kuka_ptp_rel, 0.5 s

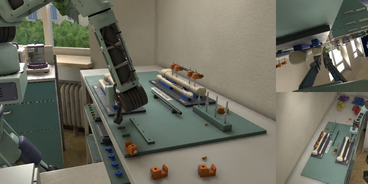R joints 48 63 12 101 44 82 19, 404 -19 80, 3 98 -21, -100 3 0, 8. Torso joints 348. Base. Camera 190 -914 357, 32 90 -29, 94 -34 0

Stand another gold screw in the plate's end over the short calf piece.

PTP_REL {A1 -0.04, A2 0.20, A3 0.00, A4 -0.05, A5 0.01, A6 -0.12, A7 -0.10}
GRIP(7.9)
